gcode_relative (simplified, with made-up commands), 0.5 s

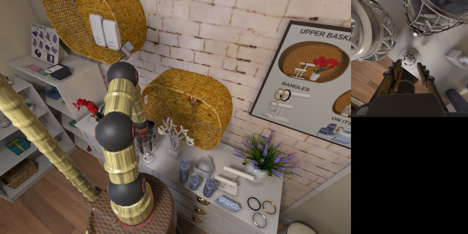R 404 234 115, 0 0 -100, 64 -77 0, 46. Base. Camera -105 -262 1113, 63 33 -70, 46 -89 0

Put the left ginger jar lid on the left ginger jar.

G91 G1 X0.5 Y0.6 Z-22.9
